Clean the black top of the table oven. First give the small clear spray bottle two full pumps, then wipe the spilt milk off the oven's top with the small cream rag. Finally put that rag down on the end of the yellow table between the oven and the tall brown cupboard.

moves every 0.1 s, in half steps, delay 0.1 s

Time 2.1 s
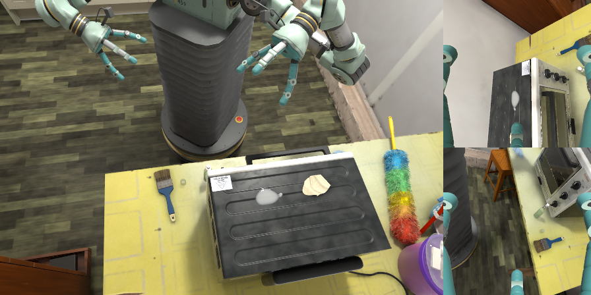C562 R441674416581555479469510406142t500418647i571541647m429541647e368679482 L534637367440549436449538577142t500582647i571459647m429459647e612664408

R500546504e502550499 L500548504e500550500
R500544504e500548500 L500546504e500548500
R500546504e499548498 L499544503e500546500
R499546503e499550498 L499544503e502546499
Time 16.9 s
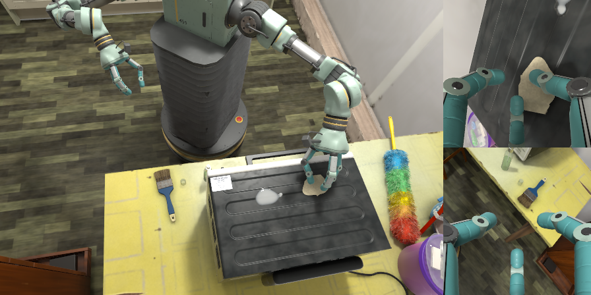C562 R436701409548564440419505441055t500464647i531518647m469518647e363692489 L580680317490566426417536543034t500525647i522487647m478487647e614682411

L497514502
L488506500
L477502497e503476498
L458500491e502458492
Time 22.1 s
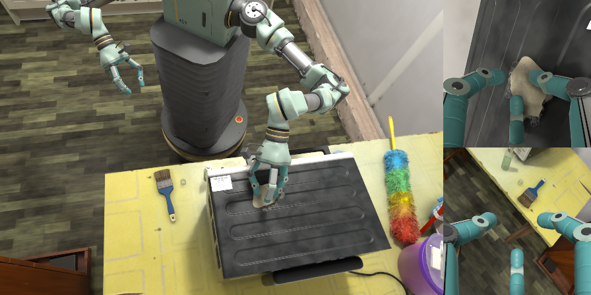C562 R436701409548564440419505441055t500464647i531518647m469518647e363692489 L544684310490566425417536542033t500525647i522487647m479488647e599675394

Lm493501501
hold
Lm492499501
L502500503
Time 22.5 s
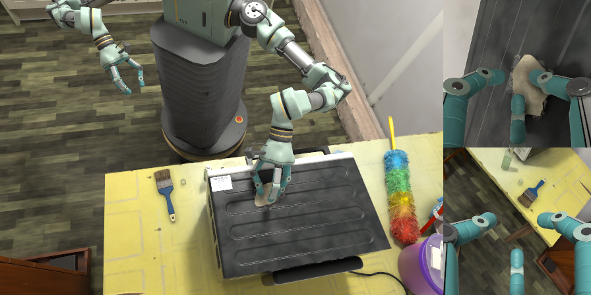C562 R436701409548564440419505441055t500464647i531518647m469518647e363692489 L545684310490566425417536542032t500525647i522487647m480490646e600675395

L508500502m491498502
L519502501
L522502499m492498503
L518502495m492497503
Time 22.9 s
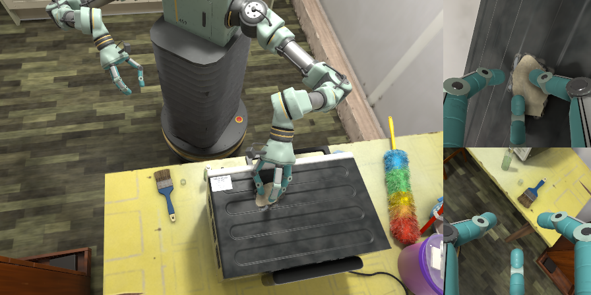C562 R436701409548564440419505441055t500464647i531518647m469518647e363692489 L546684311490566425417536542033t500525647i522487647m479490646e601674396

L502502492
L485502494
L471502498m491497502
L463502500
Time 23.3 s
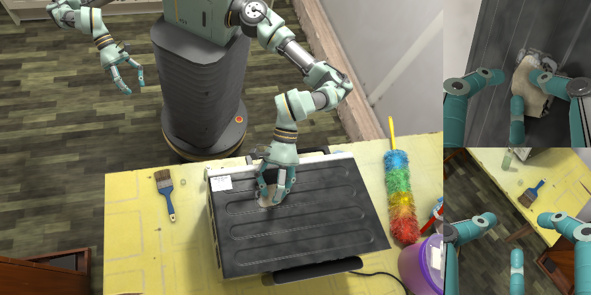C562 R436701409548564440419505441055t500464647i531518647m469518647e363692489 L548684310491566425417536542034t500525647i522487647m478487647e601674396

L460502497m493501502
L460502495m494504501
L472502491m495506501
L495504487m496507501
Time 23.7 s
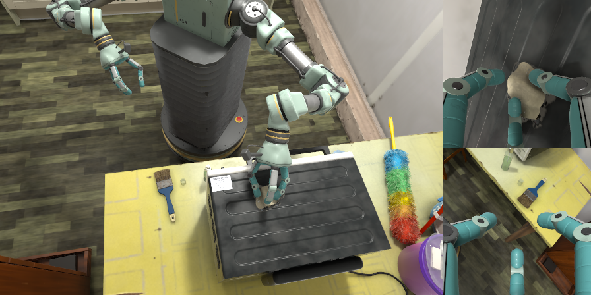C562 R436701409548564440419505441055t500464647i531518647m469518647e363692489 L542683309491566425417537542037t500525647i522487647m476482648e597675393

L516504487m496507500
L530502492m496507500
L538502499
L541502507
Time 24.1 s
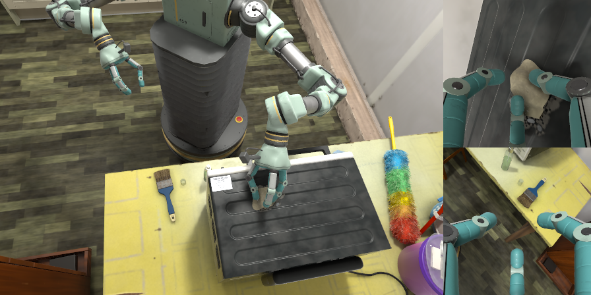C562 R435701409548564440419505441055t500464647i531518647m469518647e363692489 L543684307491566425417536542033t500525647i522487647m479489646e596675392

L537502516
L526502527m492499503
L508502527m491498503
L488502523m491498503
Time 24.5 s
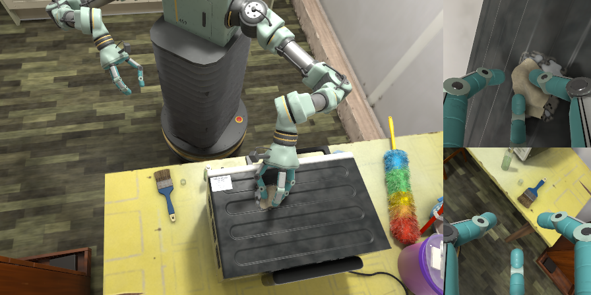C562 R436701409548564440419505441055t500464647i531518647m469518647e363692489 L548684308490565425417536542032t500525647i522487647m480491646e601674396

L469502515m490498503
L460500506
L455502498m491502501
L457502489
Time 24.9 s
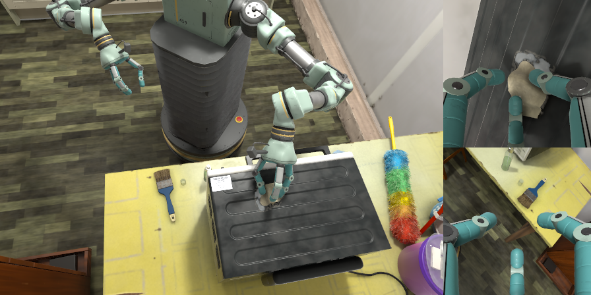C562 R436701409548564440419505441055t500464647i531518647m469518647e363692489 L546684311491565425417537542036t500525647i522487647m478484648e601674396

L469504481m493505500
L486504476m494506501
L508504477m495506501
L525502484m495506501
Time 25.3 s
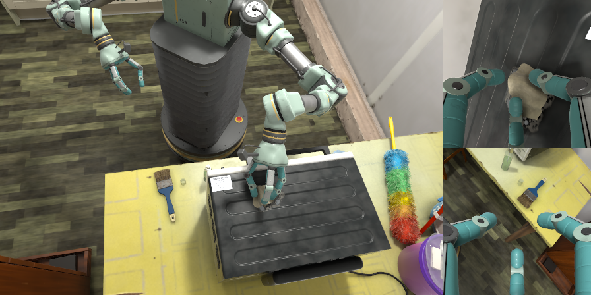C562 R436701409548564440419505441055t500464647i531518647m469518647e363692489 L541683309491566425417536542036t500525647i522487647m477485647e596675392

L536502494
L543502503
L542502513m492499502
L537502525
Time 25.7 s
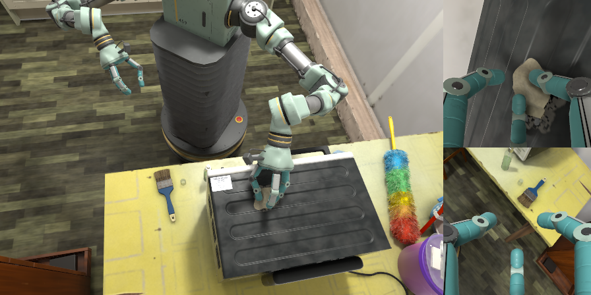C562 R435701409548564440419505441055t500464647i531518647m469518647e363692489 L545684306490566425417536542032t500525647i522487647m480491646e598675393

L518502529m491497503
L495502528
L475502521m490497503
L461502513
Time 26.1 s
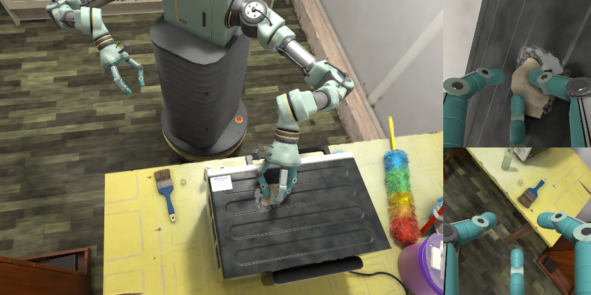C562 R436701409548564440419505441055t500464647i531518647m469518647e363692489 L549684310490565425417536542033t500525647i522487647m480488647e602674397

L455502502
L452502492m492503501
L461502483m493505500
L476504474m494506500
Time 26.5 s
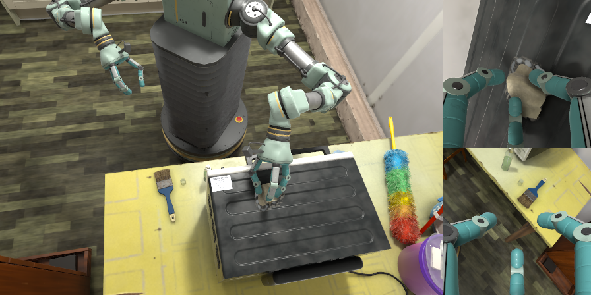C562 R436701409548564440419505441055t500464647i531518647m469518647e363692489 L543683311491565425417537542037t500525647i522487647m476483648e599675394

L497504474m495507500
L519504480
L535504489m495505501
L545504498
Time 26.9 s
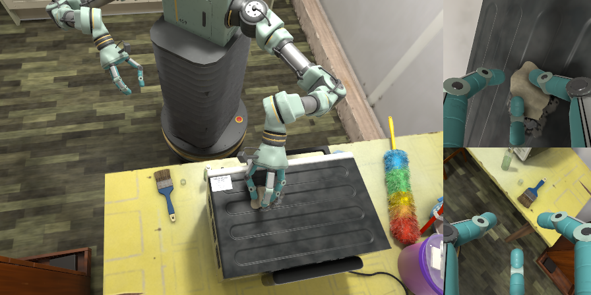C562 R436701409548564440419505441055t500464647i531518647m469518647e363692489 L541683307491566425417536542034t500525647i522487647m478489646e596675391

L546502509
L543502519m491499503
L529500527m491498503
L506502531m490497504
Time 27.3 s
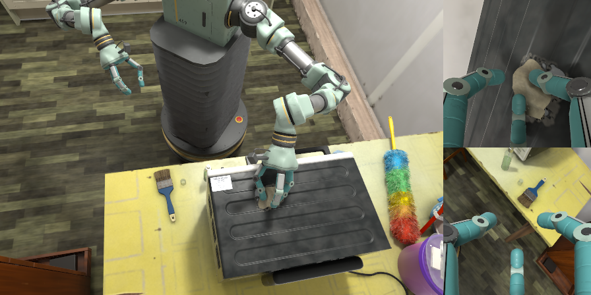C562 R436701409548564440419505441055t500464647i531518647m469518647e363692489 L548684307490566425417536542032t500525647i522487647m480491645e600674395

L482502526m490497503
L464502518m490498503
L454502508m490500502
L451502498
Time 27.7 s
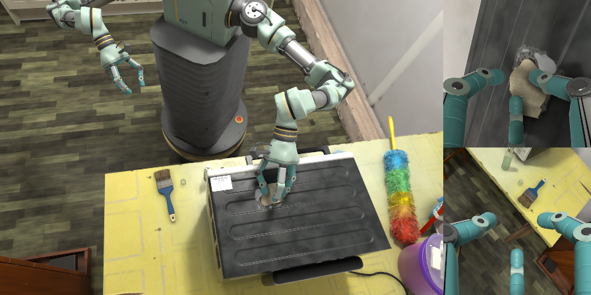C562 R436701409548564440419505441055t500464647i531518647m469518647e363692489 L547684311491565425417536542035t500525647i522487647m478485647e602674397

L454502487m493504501
L466504476m494505501
L484504472m495506500
L510504474m495507500
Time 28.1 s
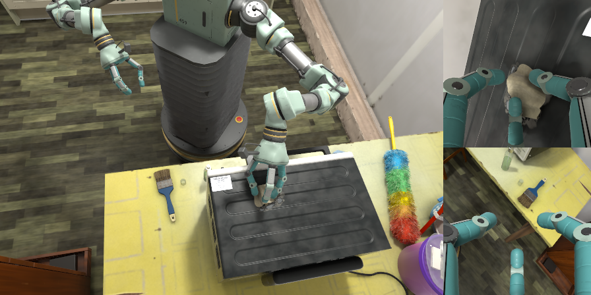C562 R436701409548564440419505441055t500464647i531518647m469518647e363692489 L541683310491566425417537542037t500525647i522487647m476483648e597675392

L522504483m495507500
hold
hold
Lm492499503
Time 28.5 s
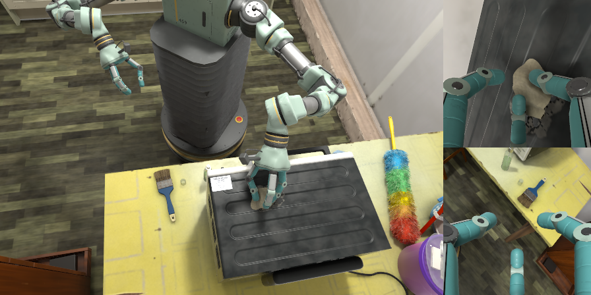C562 R435701409548564440419505441055t500464647i531518647m469518647e363692489 L542684306490566425417536542032t500525647i522487647m480492645e596675392

Lm491498503
Lm491497503
L504502500m491496503
L519502501m490495503
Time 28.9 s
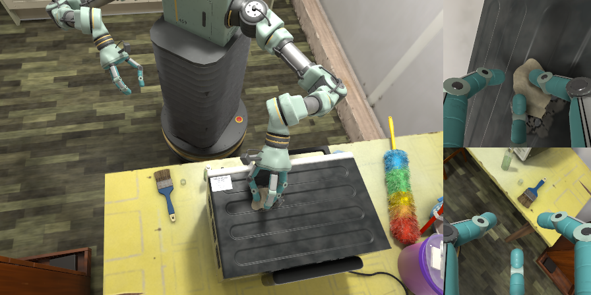C562 R435701409548564440419505441055t500464647i531518647m469518647e363692489 L542684306490566425417536543032t500525647i522487647m480492645e596675392

L533502507m490495503
L545502514m490495503
L544502521
L528502530m490497503
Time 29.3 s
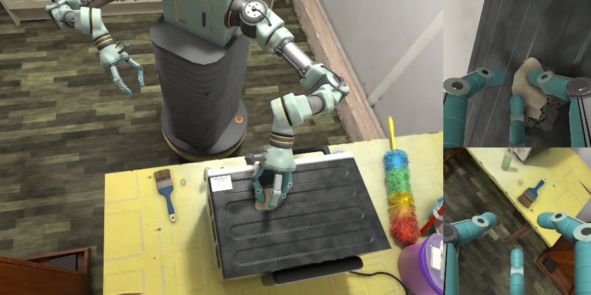C562 R436701409548564440419505441055t500464647i531518647m469518647e363692489 L546684307490566425417536542033t500525647i522487647m479488646e599674394

L505500534
L479500528m490498503
L462502519m490500502e479516482
L451502507m491502501e466518471
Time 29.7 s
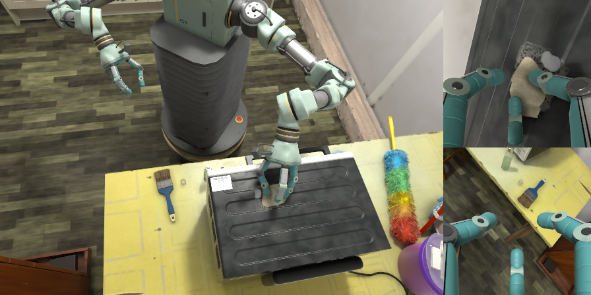C562 R436701409548564440419505441055t500464647i531518647m469518647e363692489 L549684311490565425417536542036t500525647i522487647m477483648e603673397

L447504495m493505501
L452504483m494507501
L462504473m495509500
L486504471m495509500
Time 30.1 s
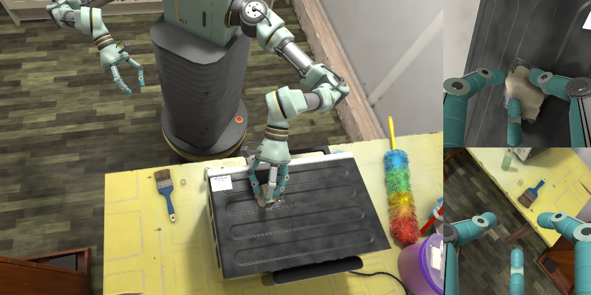C562 R436701409548564440419505441055t500464647i531518647m469518647e363692489 L542683311491565425417537542038t500525647i522487647m476481648e598675393

L510504474m495509500
L534504483m495508500
L547504494
L553504505m493501502
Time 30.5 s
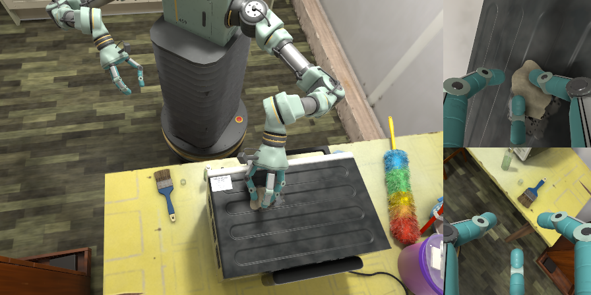C562 R435701409548564440419505441055t500464647i531518647m469518647e363692489 L541683306491566425417536542033t500525647i522487647m479491646e595676391

L551502517m492498503
L536502528m491497503
L520502535m490496504
L493502532m490496503
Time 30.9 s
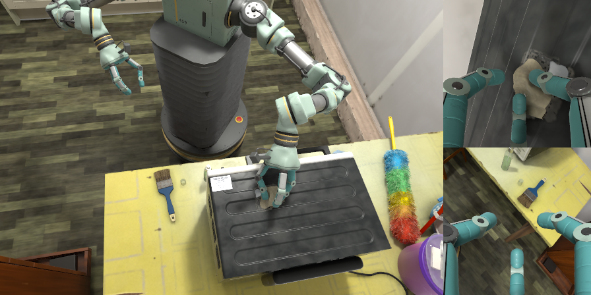C562 R436701409548564440419505441055t500464647i531518647m469518647e363692489 L549684308490566425417536542031t500525647i522487647m481492645e601675396

L470502524m490496503
L454502512m490498502
L445502501
L446502489
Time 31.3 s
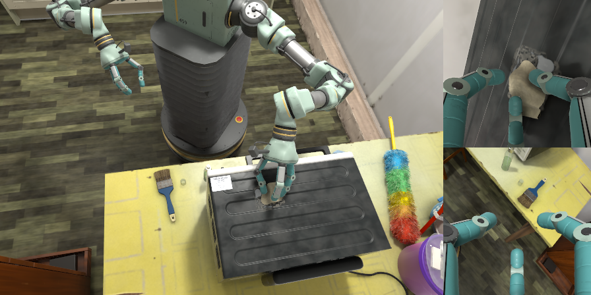C562 R436701409548564440419505441055t500464647i531518647m469518647e363692489 L547684312491565425417536542036t500525647i522487647m477484647e602674396

L452502479m493505501
L474504473m494506501
L501504474m495507501
L527504483m495507501
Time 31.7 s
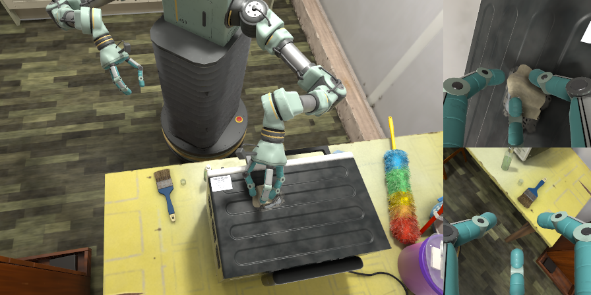C562 R436701409548564440419505441055t500464647i531518647m469518647e363692489 L539683309491566425417537542037t500525647i522487647m476484647e595676391

L541504495m494506501
L549502505m493503501
L549502514m492500502
L545502519m491499502
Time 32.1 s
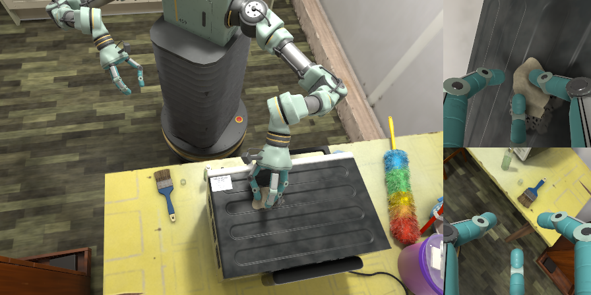C562 R435701409548564440419505441055t500464647i531518647m469518647e363692489 L544684307490566425417536542032t500525647i522487647m480492646e597675393

L535502517m490498503
L511502508m490497503
L485502494m489496503
L464502486m489496503
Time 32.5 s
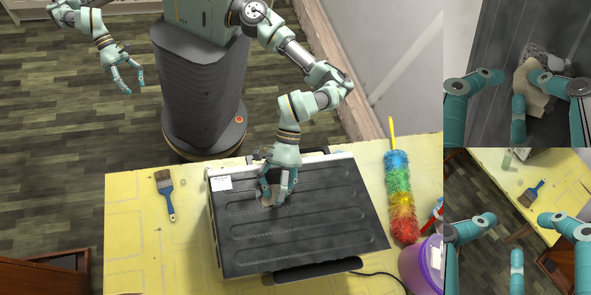C562 R436701409548564440419505441055t500464647i531518647m469518647e363692489 L550684309490565425417536542032t500525647i522487647m480491646e602674397

L454502482m490497502
L447504486m492499502
L445504496
L458504512m494503501
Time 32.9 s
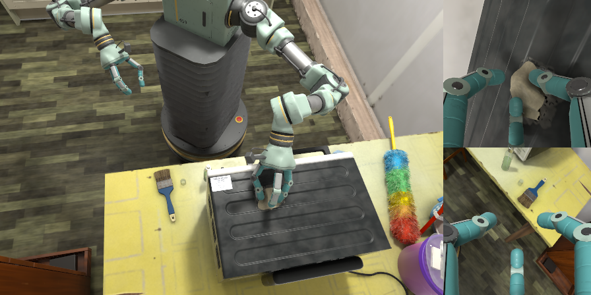C562 R436701409548564440419505441055t500464647i531518647m469518647e363692489 L544683307491566425417536542037t500525647i522487647m476484647e597675393

L476504527m494505501
L502502533m494507501
L526502534m495507501
L545502527m494507500
